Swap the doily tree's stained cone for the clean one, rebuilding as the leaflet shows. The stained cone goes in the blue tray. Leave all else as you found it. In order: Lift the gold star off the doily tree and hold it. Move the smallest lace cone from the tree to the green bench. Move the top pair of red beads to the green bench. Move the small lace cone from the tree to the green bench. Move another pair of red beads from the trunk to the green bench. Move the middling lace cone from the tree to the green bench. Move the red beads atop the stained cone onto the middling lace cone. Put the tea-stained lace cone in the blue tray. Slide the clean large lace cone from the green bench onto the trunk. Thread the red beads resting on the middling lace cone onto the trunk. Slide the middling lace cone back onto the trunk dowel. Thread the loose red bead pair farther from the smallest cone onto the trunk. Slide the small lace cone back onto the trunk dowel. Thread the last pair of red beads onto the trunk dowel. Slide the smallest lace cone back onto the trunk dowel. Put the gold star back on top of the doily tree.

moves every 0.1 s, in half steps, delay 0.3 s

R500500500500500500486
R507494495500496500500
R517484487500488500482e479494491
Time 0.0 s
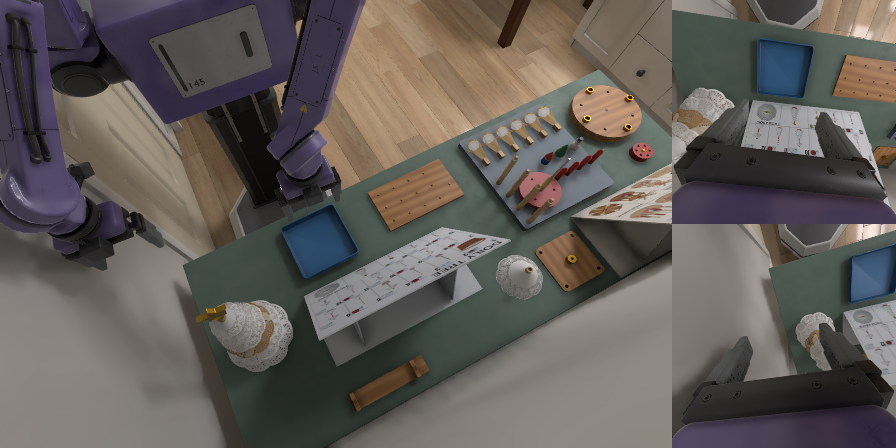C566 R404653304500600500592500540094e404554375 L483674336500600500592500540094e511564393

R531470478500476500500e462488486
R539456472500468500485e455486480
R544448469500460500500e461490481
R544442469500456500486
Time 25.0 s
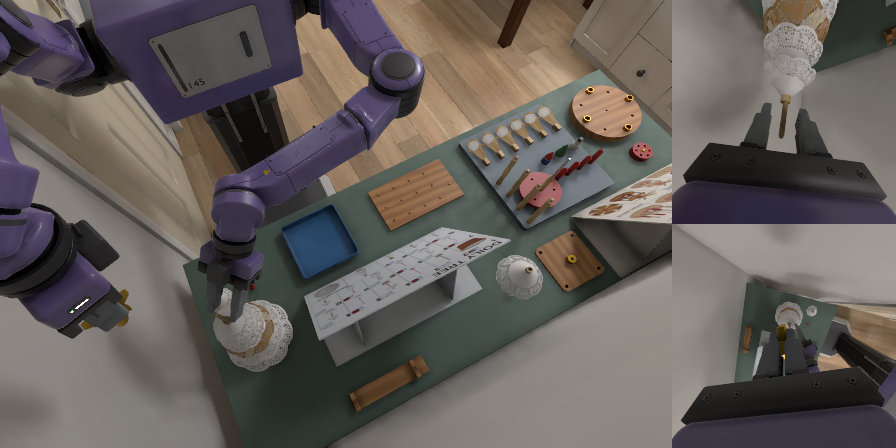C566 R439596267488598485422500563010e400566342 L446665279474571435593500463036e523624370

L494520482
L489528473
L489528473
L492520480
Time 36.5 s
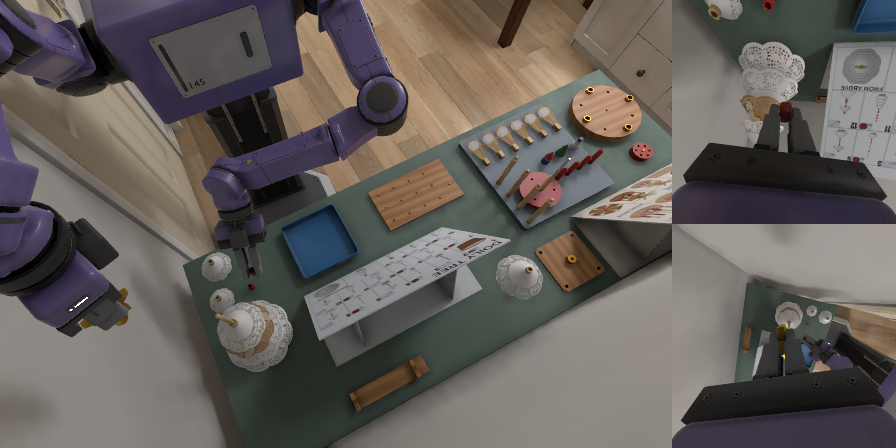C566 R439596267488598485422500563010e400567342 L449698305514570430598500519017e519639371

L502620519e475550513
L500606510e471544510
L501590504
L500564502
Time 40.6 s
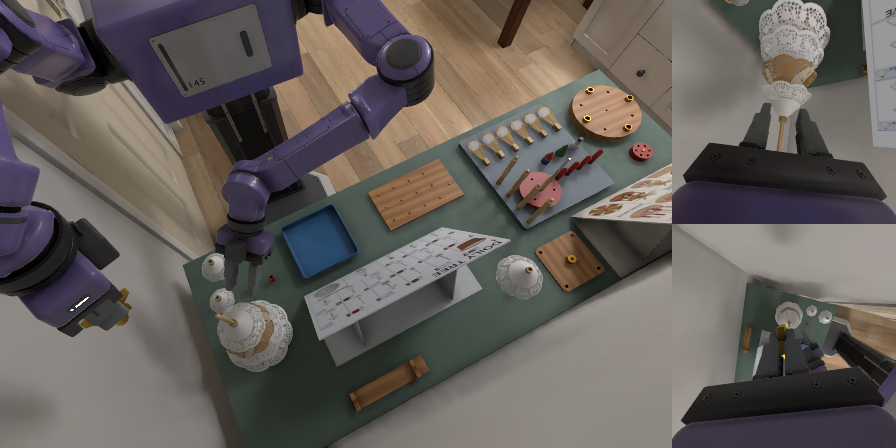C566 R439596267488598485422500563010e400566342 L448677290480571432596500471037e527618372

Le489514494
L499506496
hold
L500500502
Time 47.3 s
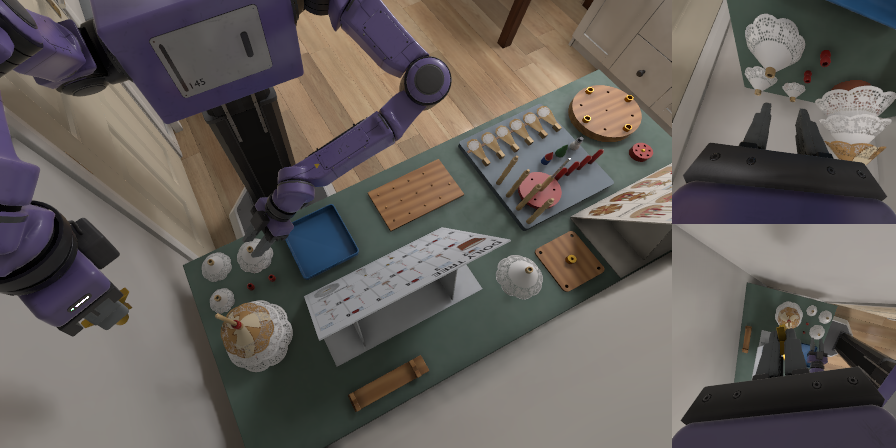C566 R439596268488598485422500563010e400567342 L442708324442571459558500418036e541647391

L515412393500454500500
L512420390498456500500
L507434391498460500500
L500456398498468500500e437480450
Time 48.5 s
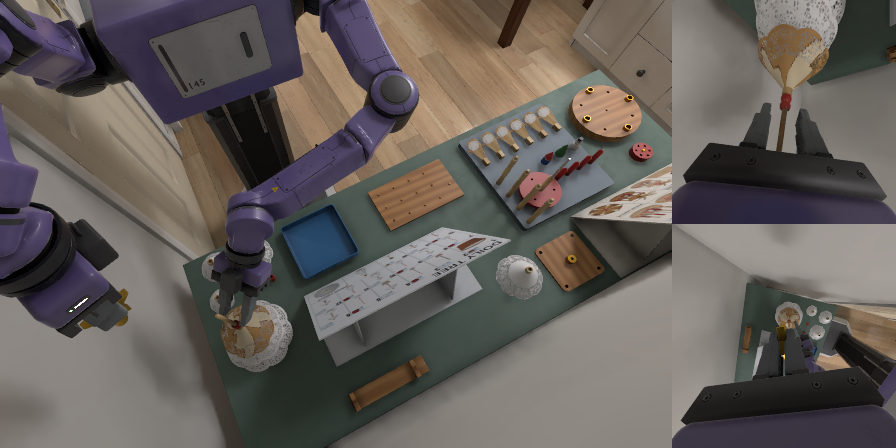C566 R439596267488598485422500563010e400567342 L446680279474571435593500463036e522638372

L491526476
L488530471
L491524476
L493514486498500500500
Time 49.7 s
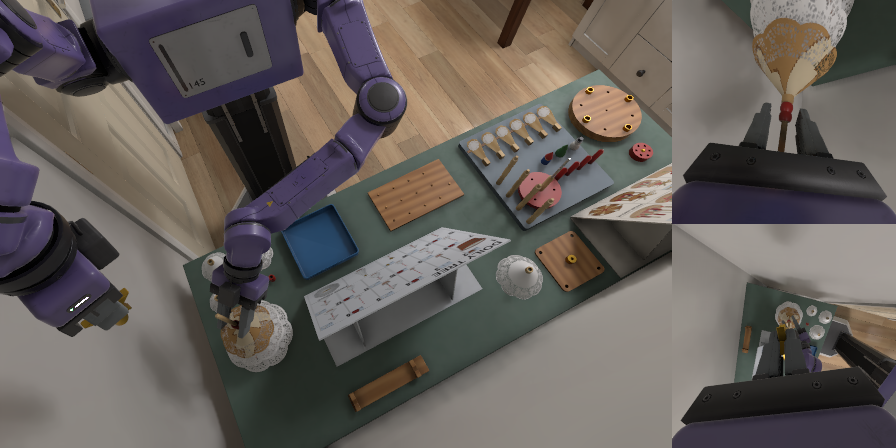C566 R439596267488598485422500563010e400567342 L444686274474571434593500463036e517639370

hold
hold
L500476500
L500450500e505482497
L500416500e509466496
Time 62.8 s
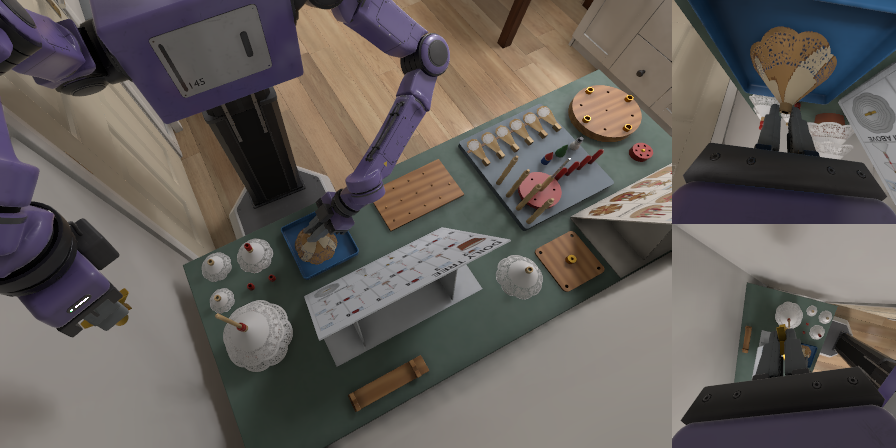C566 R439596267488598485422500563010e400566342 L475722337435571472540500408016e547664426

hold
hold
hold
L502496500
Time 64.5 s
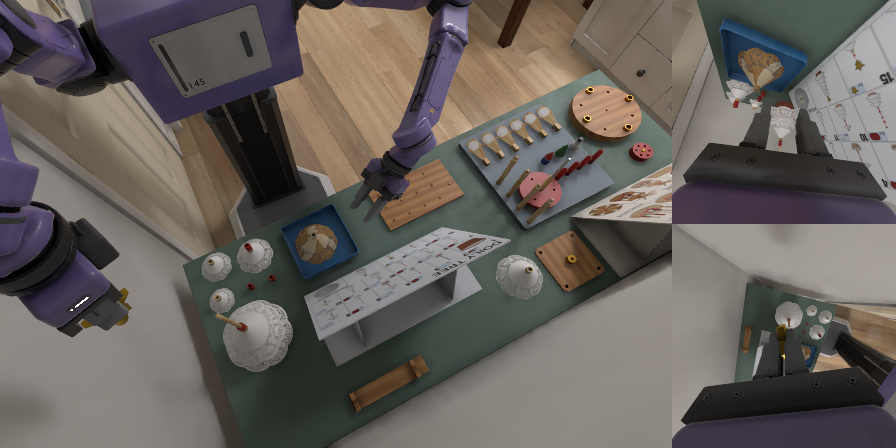C566 R439596267488598485422500563010e400567342 L511702344449571451569500427037e558639447

L625478498500456500500
L626482495500454500500
L626488493500454500500
L627492489500456500500
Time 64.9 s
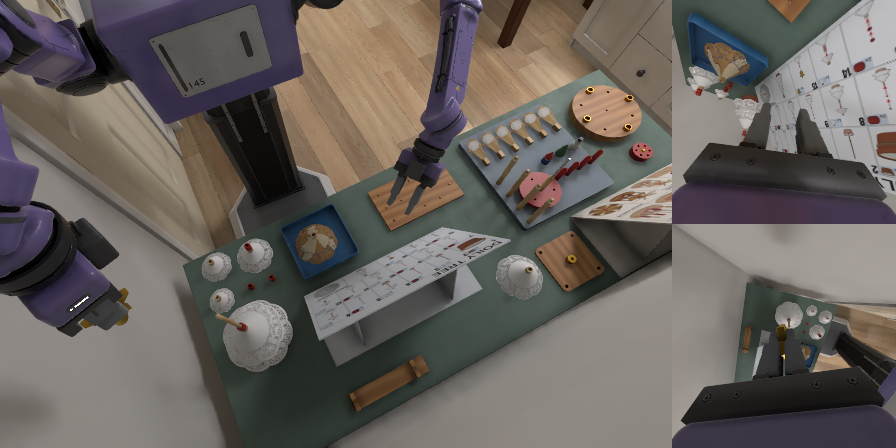C566 R439596267488598485422500563010e400567342 L533697345464571439586500449037e559627455

L626496486500456500500
L625502482500456500500
L625508478500456498500
L625516470500456498500
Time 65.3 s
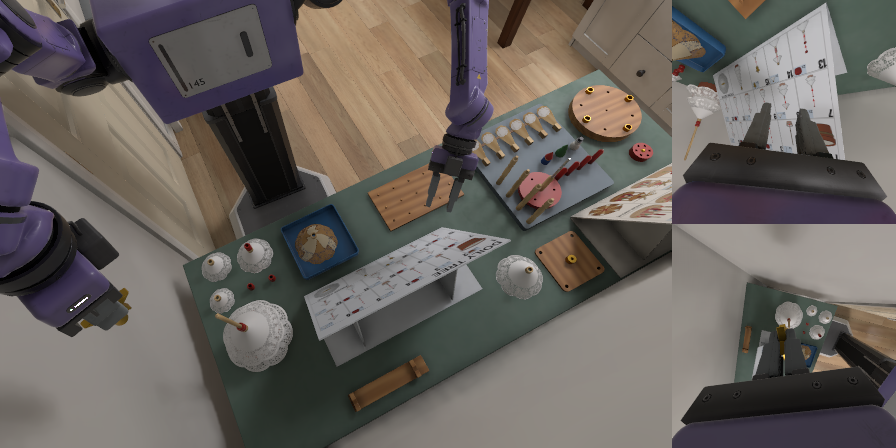C566 R439596267488598485422500563010e400567342 L556695343481571432596500474037e558623458

L625524464500454498500
L620536454500454500500e506558446
L613546449500456500500e502568433
L603556440500458498500e495578421
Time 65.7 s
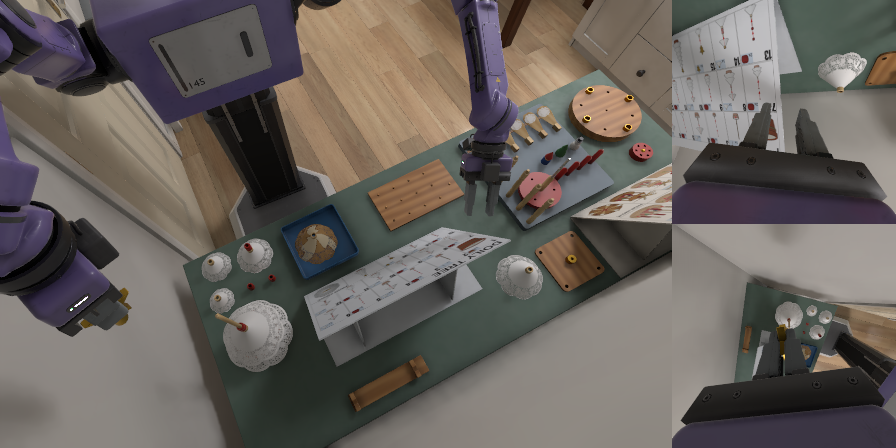C566 R439596268488598485422500563010e400567342 L578696339500571429600500500037e559626455

L592564436500460498500
L572570434500464498500
L555566436498470498500
L536558446500480498500
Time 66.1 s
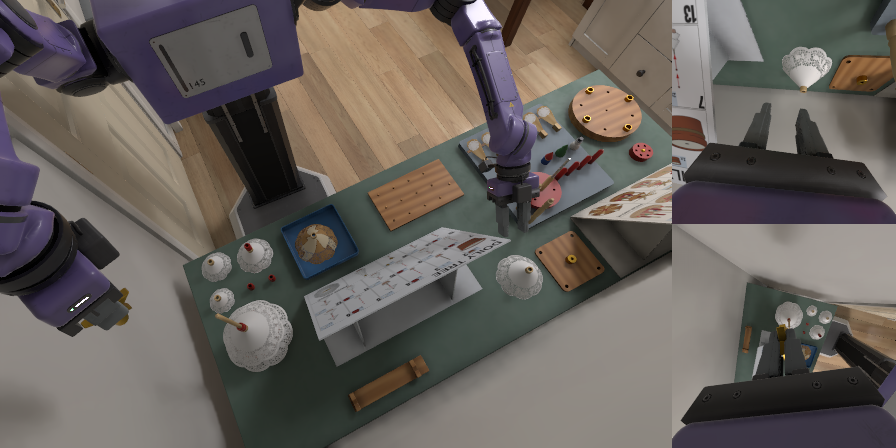C566 R439596267488598485422500562010e400567342 L598704330518571432597501526037e560637444

L523544460500488498500
L511526476
hold
hold
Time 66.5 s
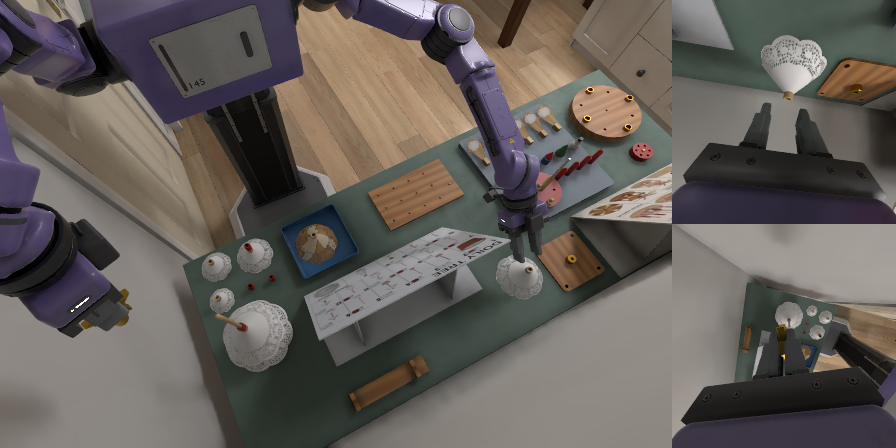C566 R439596267488598485422500563010e400566342 L608716319529571436591501542037e556648427

hold
hold
L509514488
L517526479
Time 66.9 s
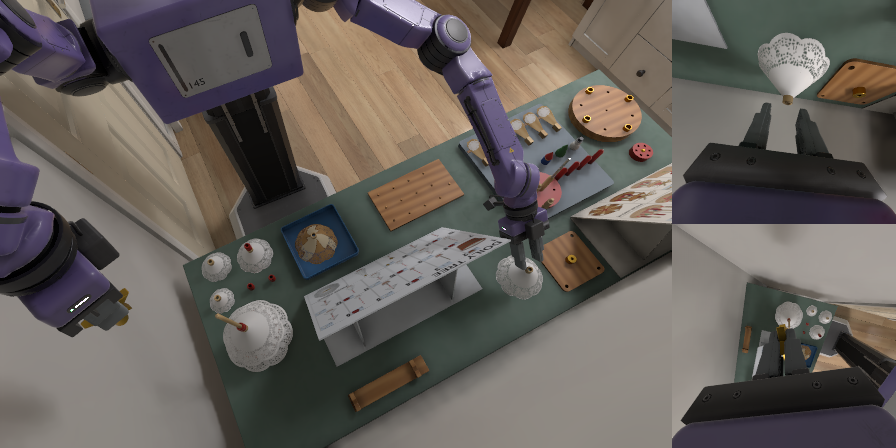C566 R439596267488598485422500563010e400566342 L609718317530571436590500543037e554650422

L520530474
L515524479
L509514486
hold
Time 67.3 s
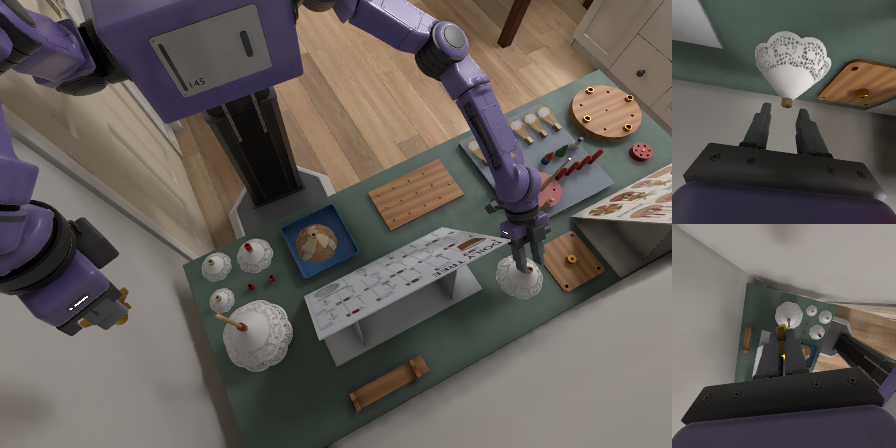C566 R439596268488598485422500563010e400566342 L610721315530571436590500543037e553652418

hold
hold
hold
L500500500500500500464
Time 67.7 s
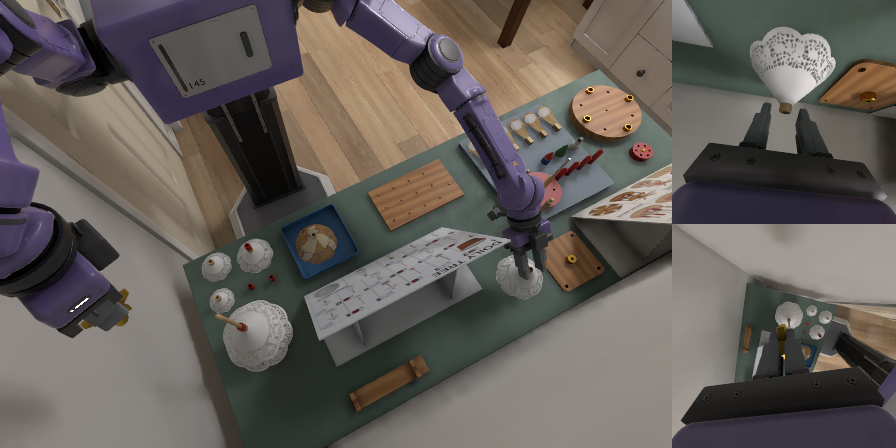C566 R439596267488598485422500563010e400566342 L612723313530571436590500543037e550653411

hold
hold
hold
hold
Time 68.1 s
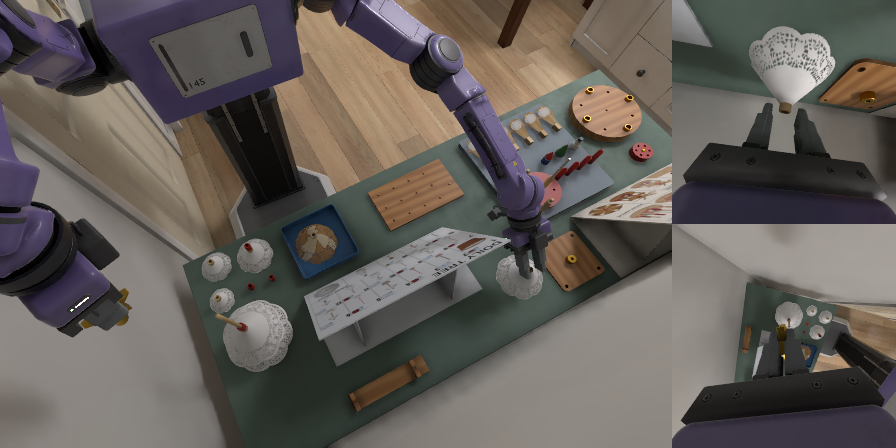C566 R439596267488598485422500563010e400567342 L612723313530571436590500543017e550653411

hold
L500476500
L500452500e516486528
L500418498
L500398498
L502378492
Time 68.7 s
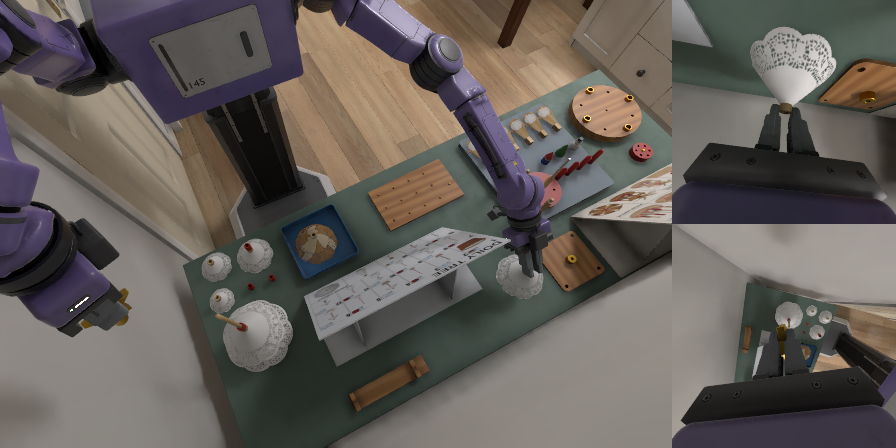C566 R439596267488598485422500563010e400567342 L612723313530571436590500543015e550653412

L499372487500500500500e522458523
L494370478
L490370471
L479372465
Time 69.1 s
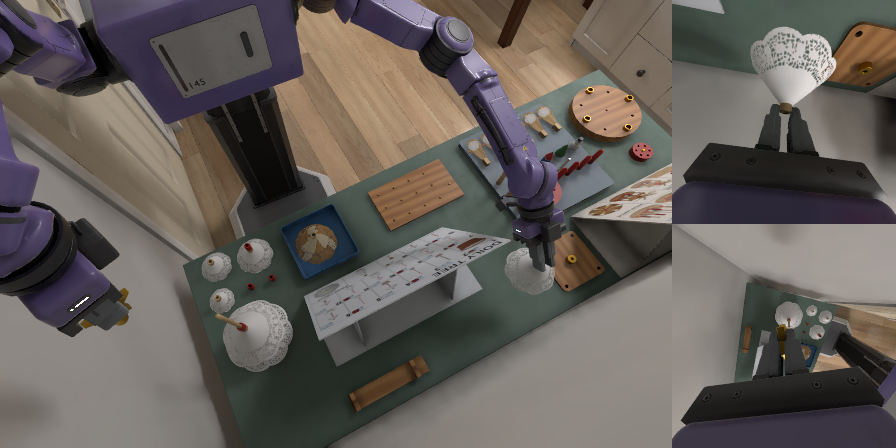C566 R439596268488598485422500563010e400567342 L612706312531571436590500543015e555647418

L468376460e504466480
L451384455e501470476
L439390452e498474471
L426398453e499472469
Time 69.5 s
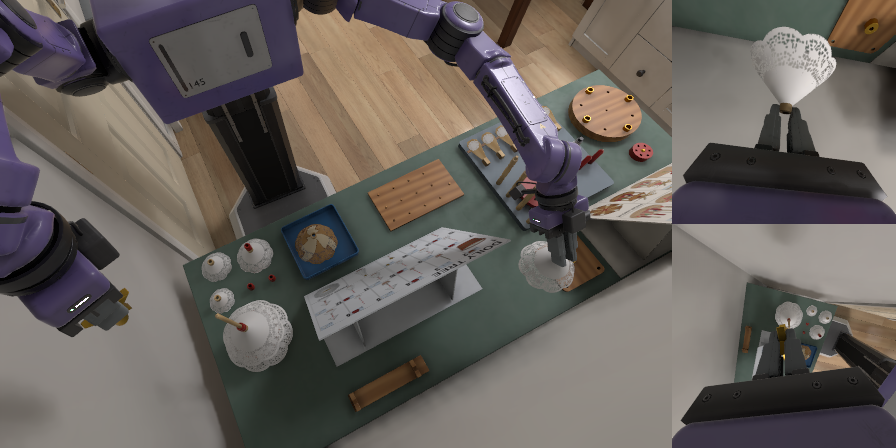C566 R439596267487598485422500563010e400567342 L611683308531571436590500543015e558639418

L418404454e495476466
L410412454e491480465
L403418457
L396424459500506500500
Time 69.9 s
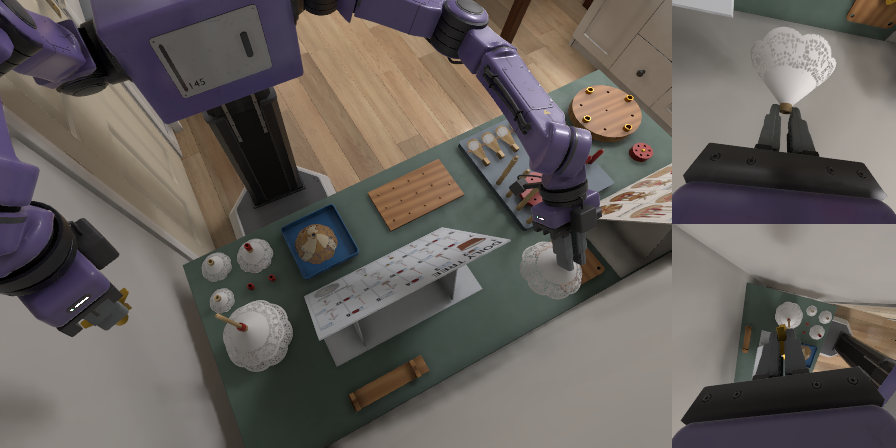C566 R439596267488598485422500563010e400567342 L601663300531571436590500543015e558634414

L392430460500512500500
L387434463500516500500e486482460
L383436464500518500500e484484462
L380440468500520500500e482488461
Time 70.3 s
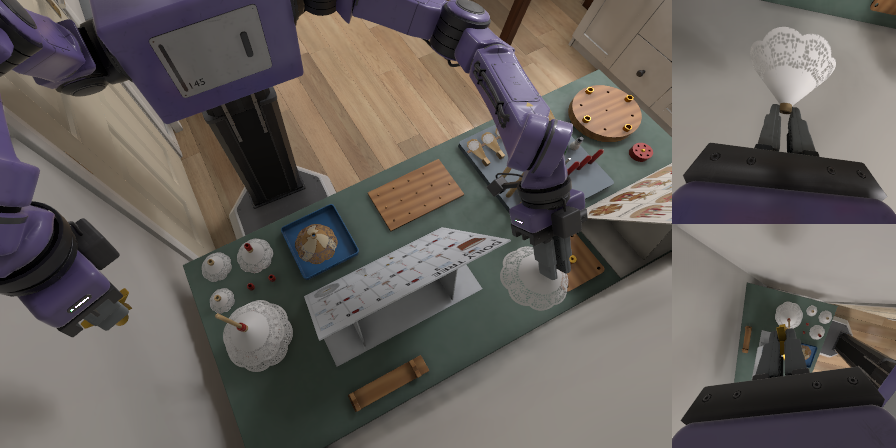C566 R439596267487598485422500563010e400567342 L584648292530571436591500543015e556630408

L380442470500520500500e480480459
L377446473500520500500e478480458
L374448475500522500500e476478458
L372454476500522500500e474478458
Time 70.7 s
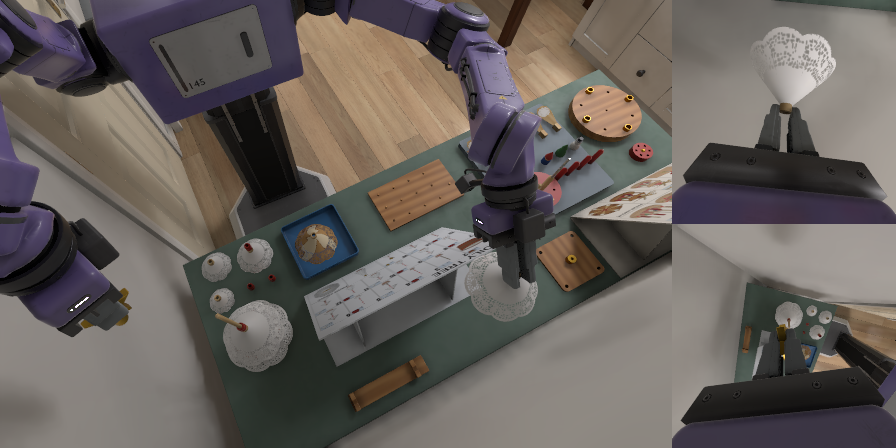C566 R439596267488598485422500563010e400567342 L564637286524570433594500533015e554627401

L370456478500524500500e471478455
L369460480500522500500e467480454
L368460484500524502500e465482456
L368466486500524502500e463482455
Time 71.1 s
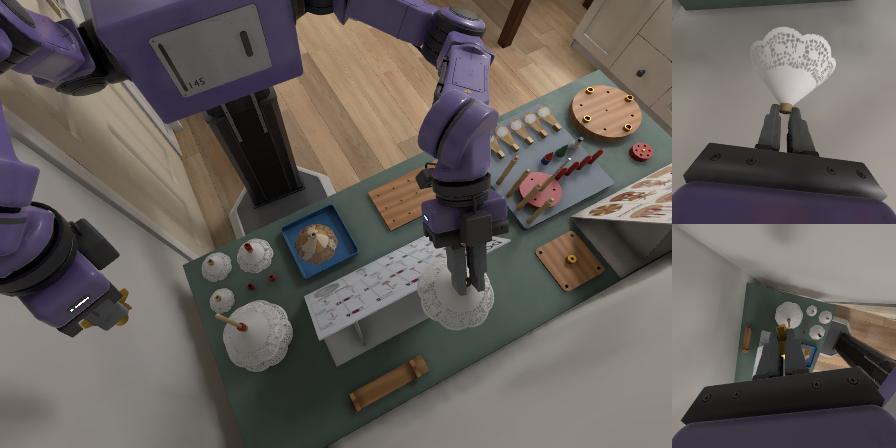C566 R439596267488598485422500563010e400566342 L542628281515570431598499520015e550623394

L366468487500524502500e460480457
L363474489500522500500e454484455
L363478491500522500500e452486457
L362486493500524500500e452486459
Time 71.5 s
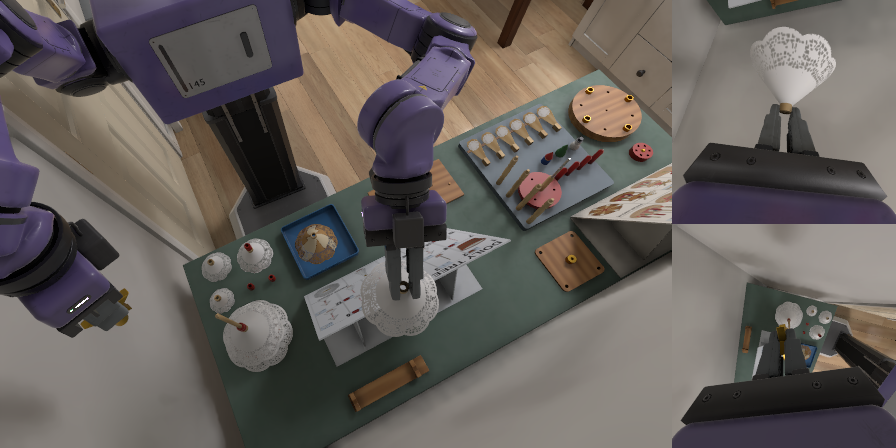C566 R439596267488598485422500563010e400567342 L519621278505571429600500506015e544620386

L364492495500524500500e449490460
L364498497500522500500e447490462
L363508499500522500500e444496463
L364516497500522500500e442498465
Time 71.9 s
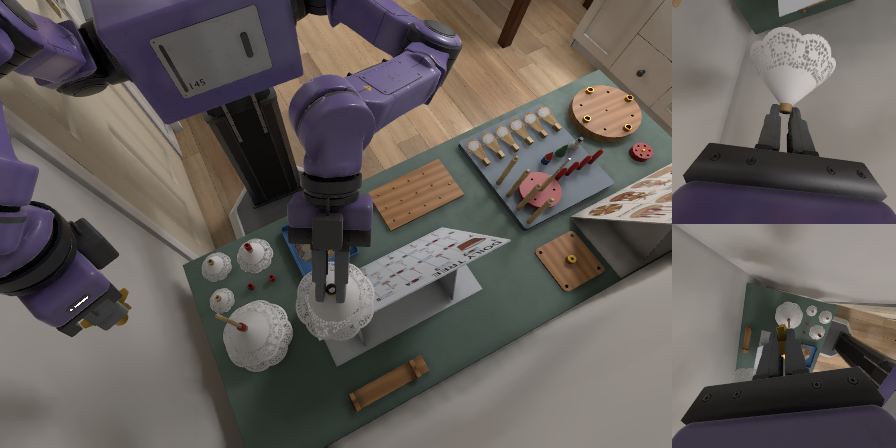C566 R439596267488598485422500562010e400567342 L494617276495571430600500493015e535617378

L365530497500522502500e442510467
L374546497500520502500e447518472
L384562497500518502500e452528477
L407574496498516500500e461536483
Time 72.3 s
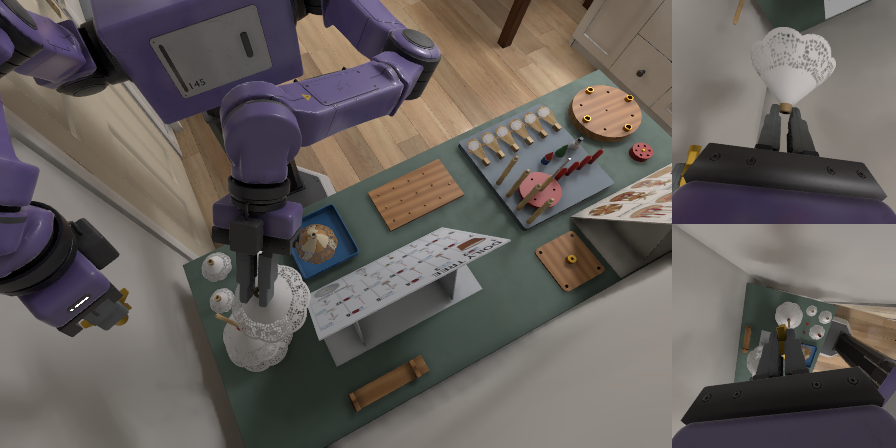C566 R439596267488598485422500563010e400567342 L470618275486571431598499479015e525616371

L431580497498514500500e473544490
L462572498500510500500e488542497
L484558499
L496534501
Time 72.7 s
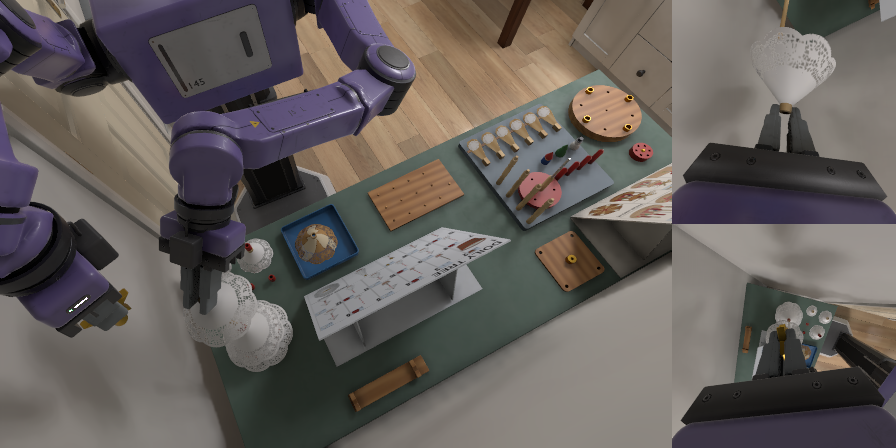C566 R439596267488598485422500563010e400567342 L449627274477571433595500468015e516619367

hold
hold
hold
hold
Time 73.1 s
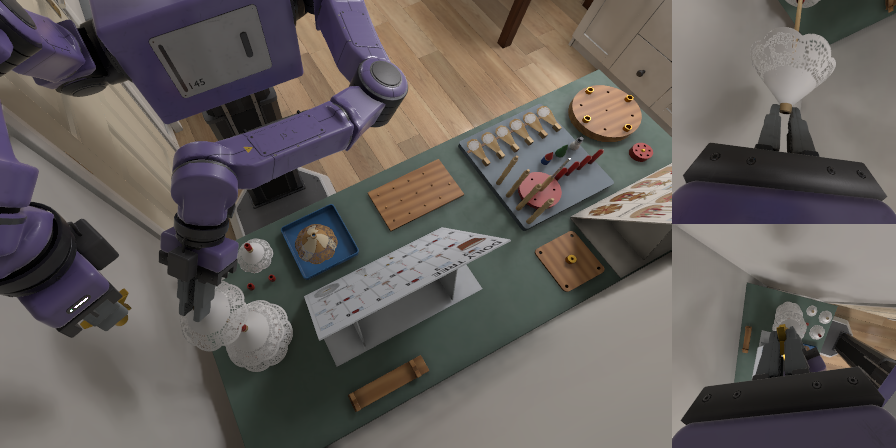C566 R439596267488598485422500563010e400567342 L444638274475571434593500464015e515625366

L502516498
L502534498
L502560498e505532505
L502570500e507540508
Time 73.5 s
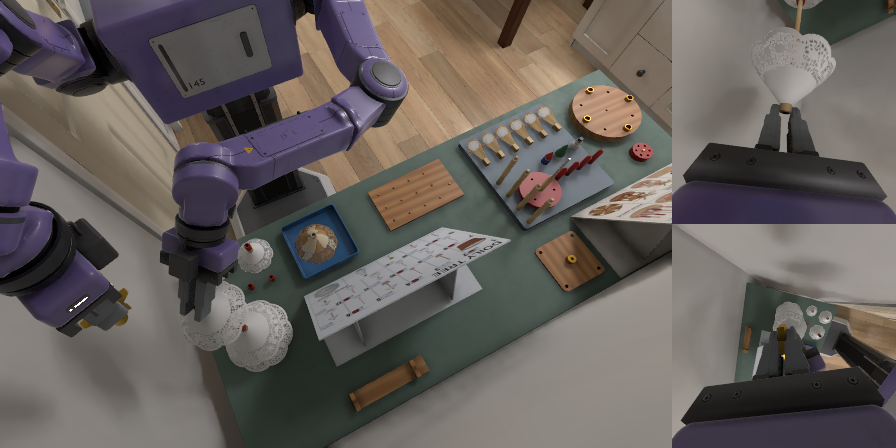C566 R439596267488598485422500563010e400567342 L444639274475571434593500464015e515626366

L502568500e506542510
L500554500e505530507
L500540500
L498530502
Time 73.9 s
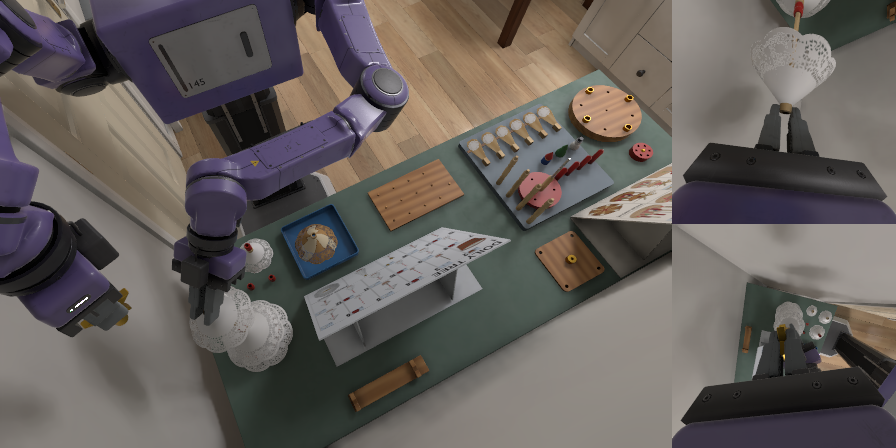C566 R439596267488598485422500563010e400567342 L444647274475571434593500464015e516630367

L500530502
L500536502
L500556500e502528509
L500574500e498538510
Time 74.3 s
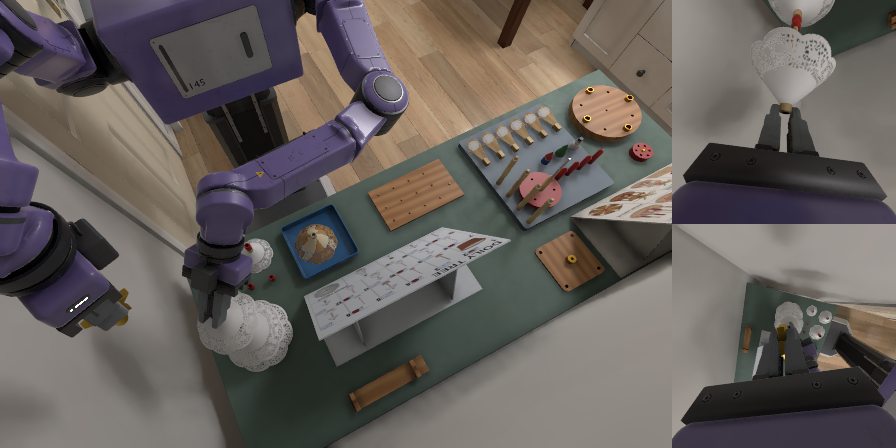C566 R439596267488598485422500563010e400567342 L444656274475571434593500464015e516634368

L500594500e497546514
L500602500e497544514
L502602500e495544513
L500592500e495538513
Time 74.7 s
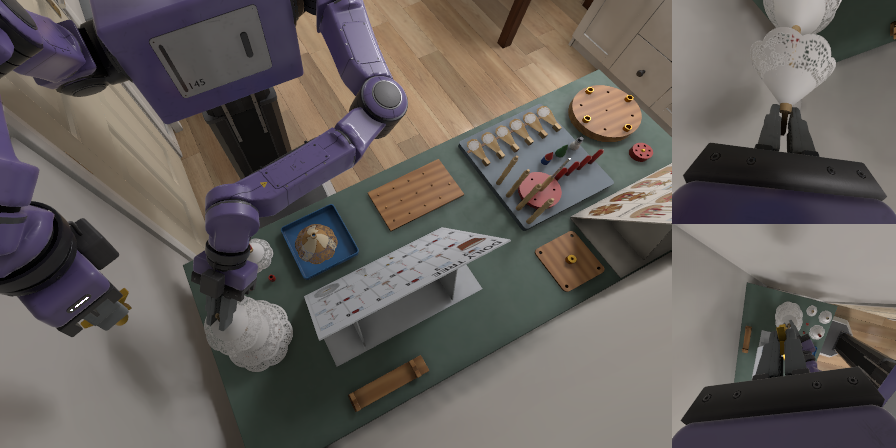C566 R439596267488598485422500563010e400567342 L444666274475571434593500464015e516638369

L500570502e494532511
L500550502
L500526502
hold
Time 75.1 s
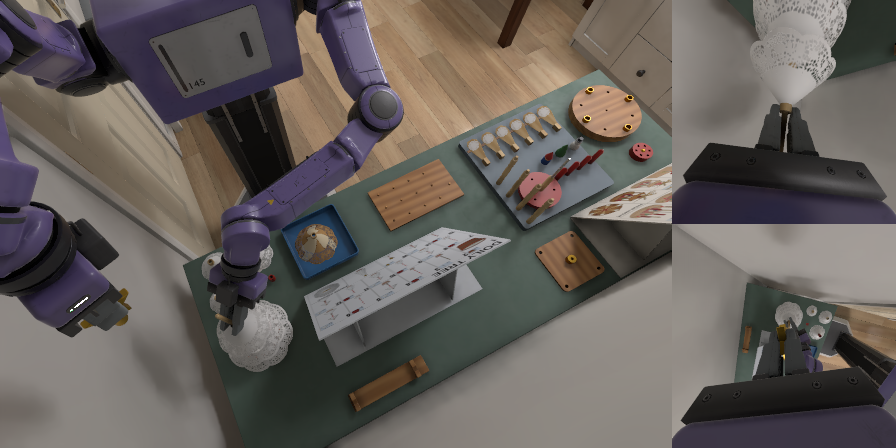C566 R439596267488598485422500563010e400567342 L444684274475571434593500464015e515646372

hold
hold
L500500500500500500521
hold
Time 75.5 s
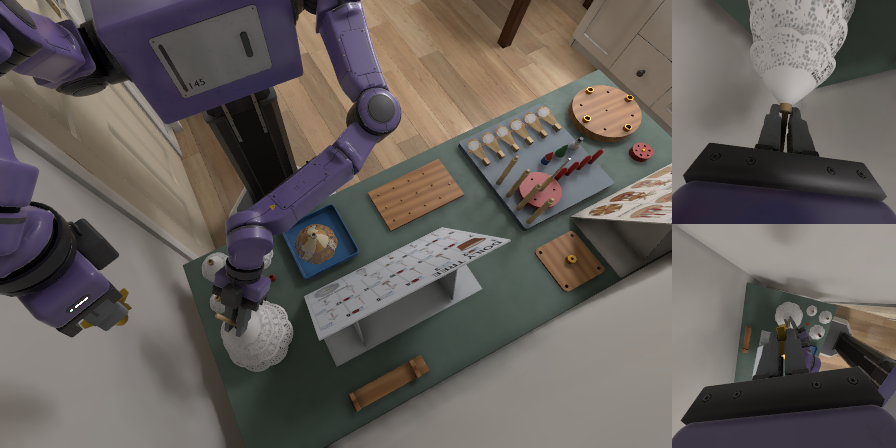C566 R439596267488598485422500563010e400567342 L444689274475571434593500464015e514649372

hold
hold
L505490507
L510476521
L513468546500506500500
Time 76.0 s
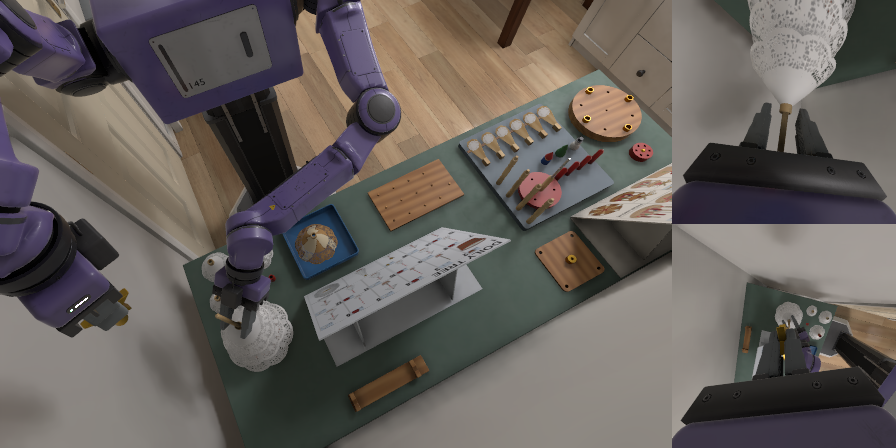C566 R439596267488598485422500563010e400567342 L444689274475571434593500464036e514649372

L513474572500514500500e562502534
L511496599500524500500e573512549
L506522614500534500500e575520559
L500544621500540500500e572522565
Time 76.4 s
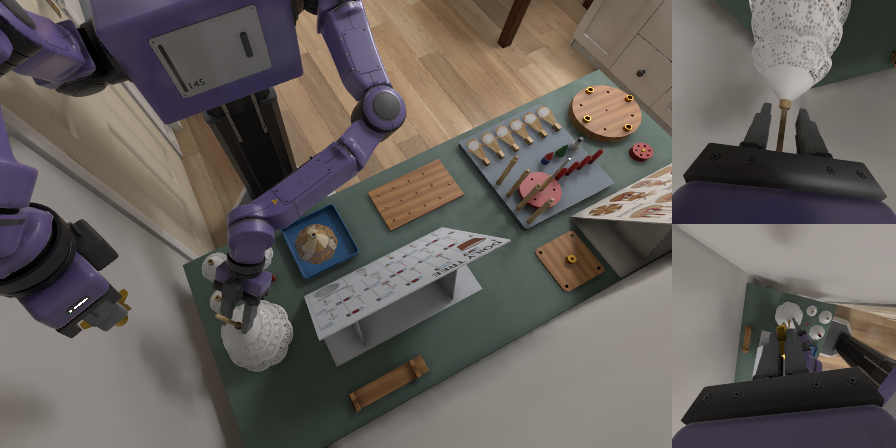C566 R439596267488598485422500563010e400567342 L445686277474571434593500463036e518648374

L495556620502544500500e562520565
L491562617502546500500e554518563
L488564612502548500500e545514559
L486572612502546500500
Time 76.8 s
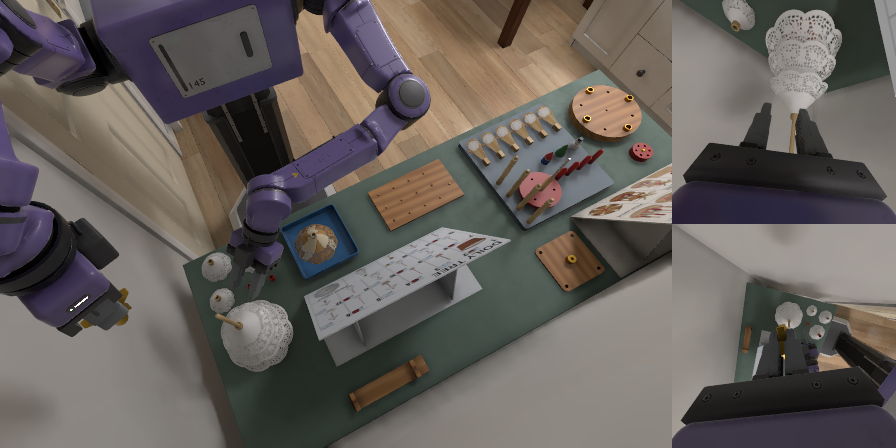C566 R439596268488598485422500563010e400567342 L447687296463570439585499447036e531651383

L484576611500546500500
L478580602500544500500
L473580586500538500500e505520524
L467572558502530500500e490526508
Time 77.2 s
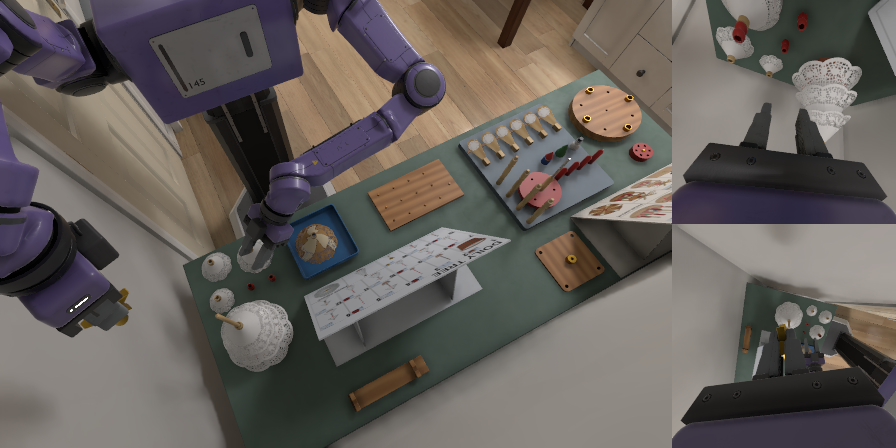C566 R439596267488598485422500563010e400566342 L445698315448571452567499426036e540653394

L465558527502518500500
L472538504
hold
L494506499
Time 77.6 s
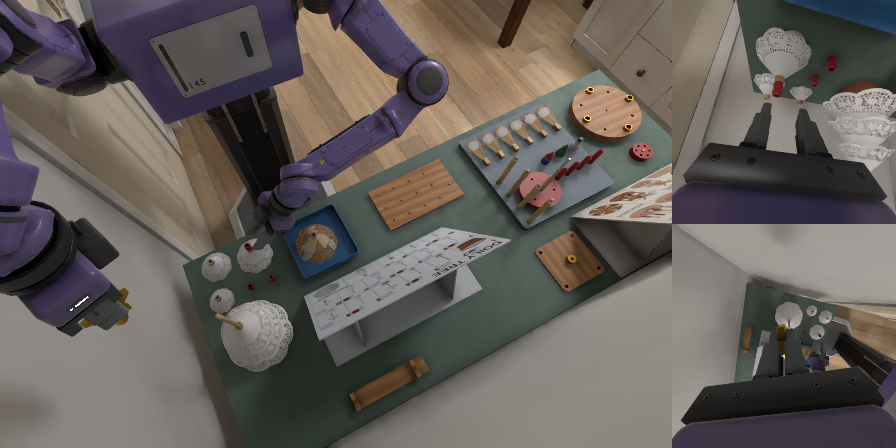C566 R439596268488598485422500563010e400567342 L441712331438571466548499412036e541657399

L500500500
hold
hold
hold
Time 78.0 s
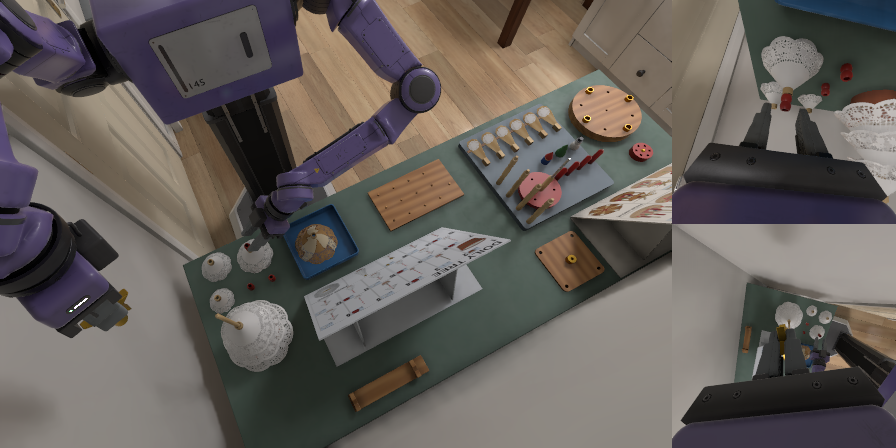C566 R439596267488598485422500563010e400567342 L437717332437571468545500411036e538659397

L487514493
L476526489
L470530487
L476524489
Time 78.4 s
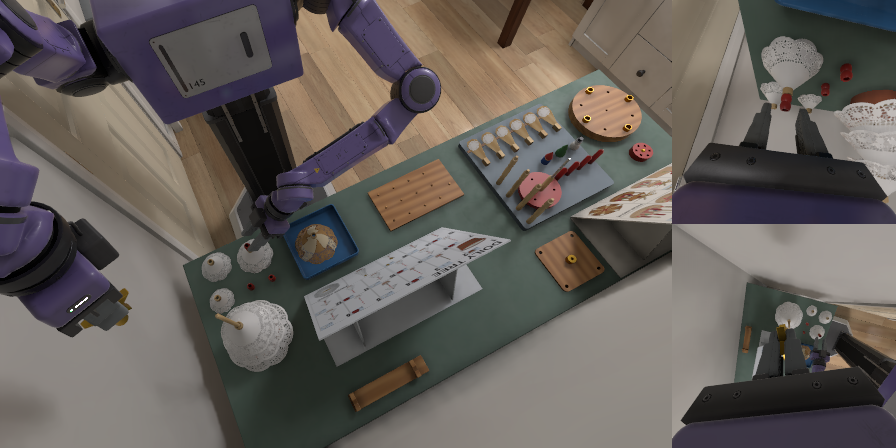C566 R439596267488598485422500563010e400567342 L437717332437571468545500411036e538659397

L485514493
hold
hold
hold
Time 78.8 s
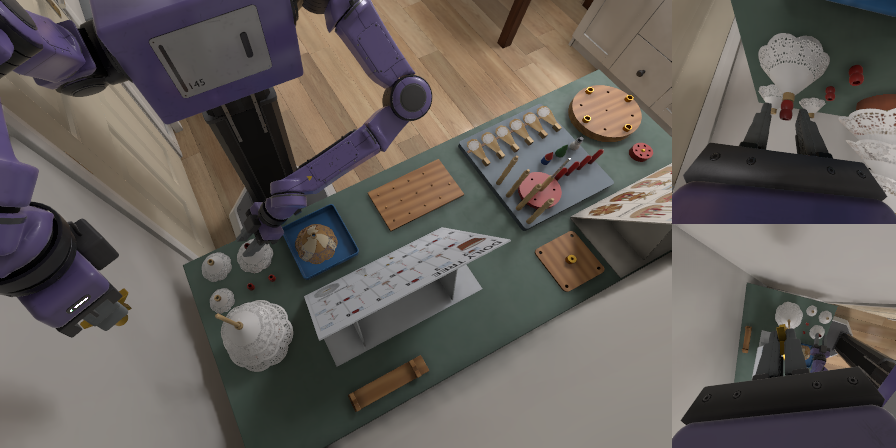C566 R439596267488598485422500563010e400567342 L433722330437571468545500411036e534662394

L500500500500500500464
hold
hold
hold
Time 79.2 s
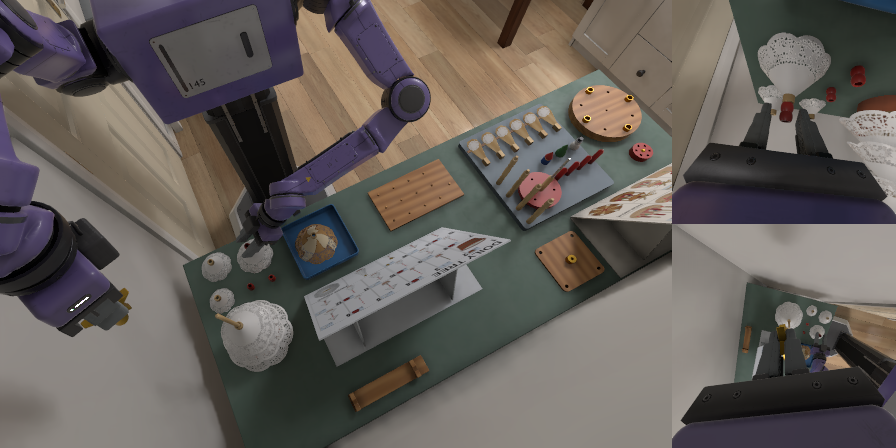C566 R439596267488598485422500563010e400567342 L432723329437571468545500411036e533662394

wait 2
L500478498
L501454494500498500500e510488500
L505424478500490500500
L506410464500484500500
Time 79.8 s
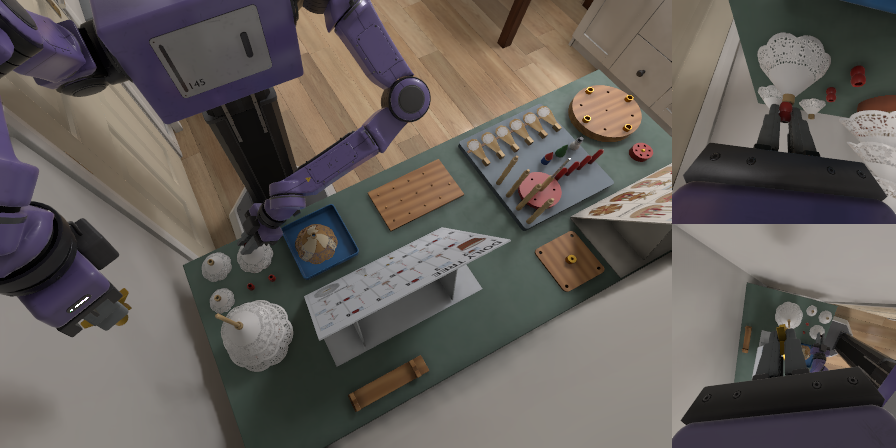C566 R439596267488598485422500563010e400567342 L432723329437571468545500411017e533662394

L509396447500476500500e505468477
L512392435500474500500e500466471
L514388427500470500500e495464466
L514390425500468500500e490458461
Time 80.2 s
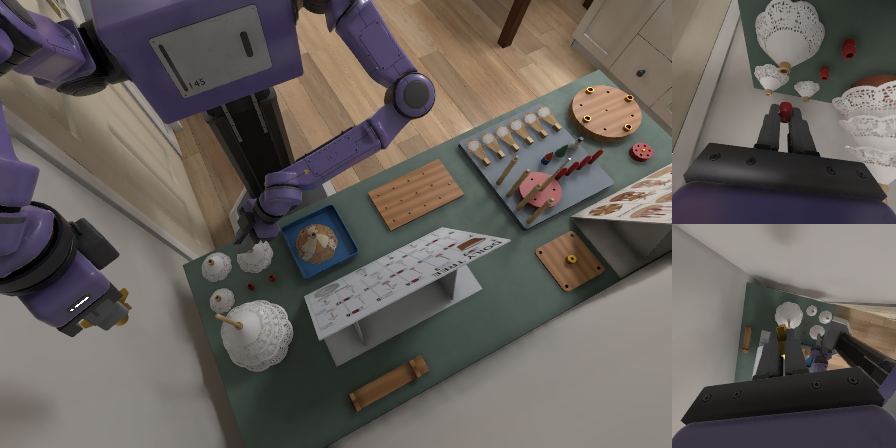C566 R439596268488598485422500563010e400567342 L433710325439571464551500414017e535659393

L515390423500466500500e487454458
L515392421500466500500e481452457
L517394420500466500500e477450456
L515394419498468500500e473448455
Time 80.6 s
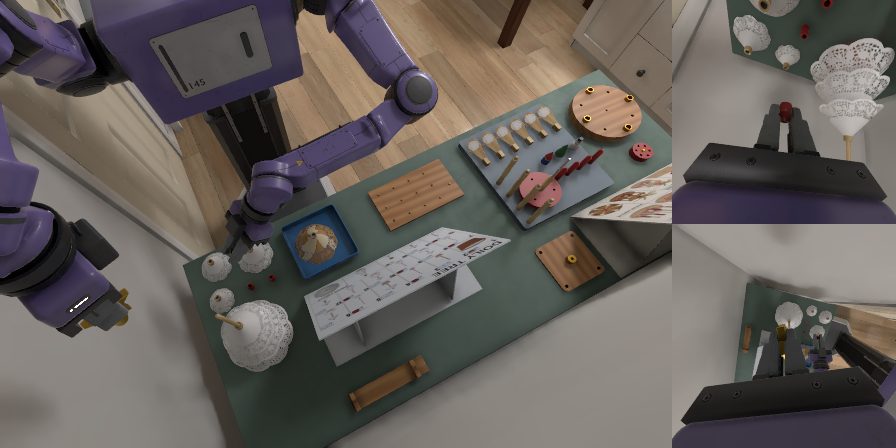C566 R439596267488598485422500563010e400567342 L435693314446571455564500423017e534652387

L516396417498468500500e467444454
L516396416498468500500e463442455
L519400412500468500500e458440458
L519404412500470500500e453444461
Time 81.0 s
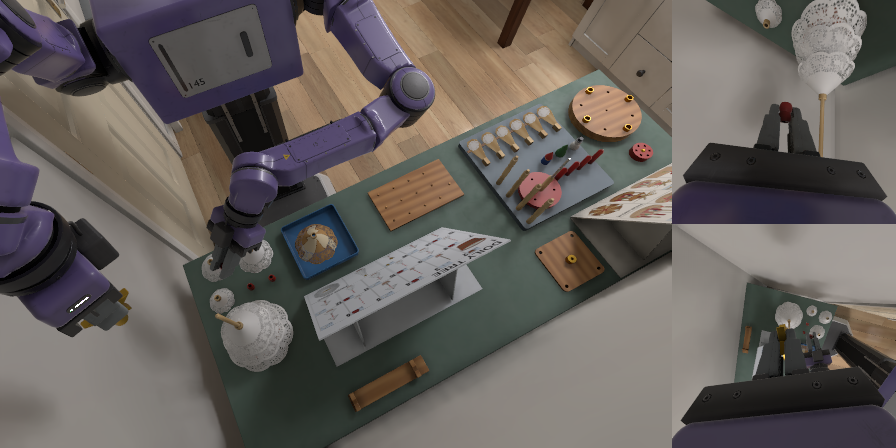C566 R439596267488598485422500563010e400567342 L439671298457571444580500439017e530643379

L519424414500474500500
L515450421498478500500
L512488443498486500500
L506516471498492500500
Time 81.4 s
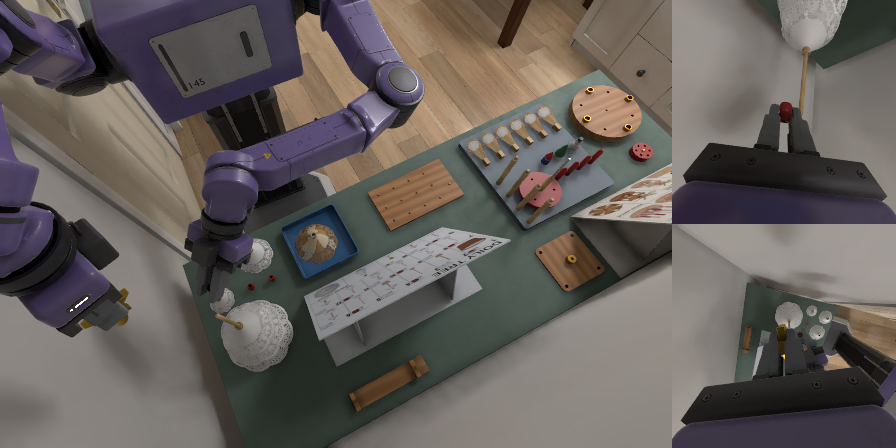C566 R439596267488598485422500563010e400566342 L442654283468571437589500455017e523633371

L504524491
hold
hold
hold
